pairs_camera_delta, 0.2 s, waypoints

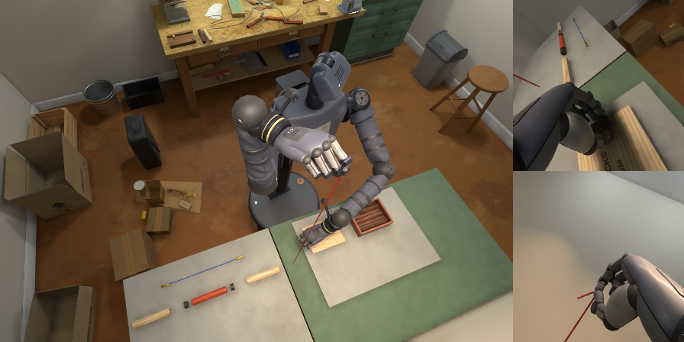R 158 13 530, 61 76 22, 43 -8 -90, 0, tips 17 41 107, 19 51 108, 6 45 63, -10 43 56, -22 42 51. L 245 311 1307, -1 50 87, 94 -30 18, 26, tips 15 -26 124, 21 -68 125, 4 -68 125, -13 -68 122, -28 -70 109. Base. Camera 2170, 0 -50 -87

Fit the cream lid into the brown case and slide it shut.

R: position x=+0 y=+0 z=+0 grip=+1 thumb thumb_x=+4 thumb_y=+21 thumb_z=-16 index index_x=+4 index_y=-18 index_z=-14 middle middle_x=+0 middle_y=+0 middle_z=+1 ring ring_x=+0 ring_y=+0 ring_z=+0 little little_x=+0 little_y=+0 little_z=+0 | L: position x=+0 y=+0 z=+0 grip=-4 thumb thumb_x=+0 thumb_y=-4 thumb_z=+0 index index_x=+0 index_y=+4 index_z=+0 middle middle_x=+0 middle_y=+4 middle_z=+0 ring ring_x=+0 ring_y=+5 ring_z=+0 little little_x=+0 little_y=+4 little_z=+0 | base forward=+0 left=+0 turn_left=+0.0
